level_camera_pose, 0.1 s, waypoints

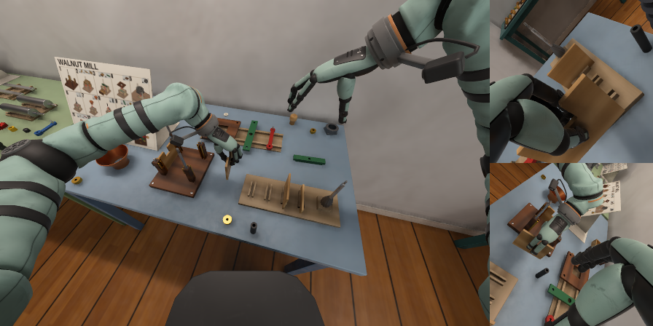R 142 197 276, 0 100 1, -91 0 41, 81, tips 13 -10 103, 18 89 104, 3 90 105. L -49 395 307, 1 100 0, -97 0 25, 1, tips 14 -35 103, 19 -49 105, 3 -48 103. Base. Head 0 43. Camera 519, 0 80 60, 100 0 0
R535549319500600501409500541081t500500500i500500500m500500500 L488599327501600500403500525001t500500500i500500500m500500500 B500500500 E500500

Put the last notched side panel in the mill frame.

R535549319500600501409500542081 L480596330500600500403500524000t499489496i500504499m500506497 B500499500 E499499
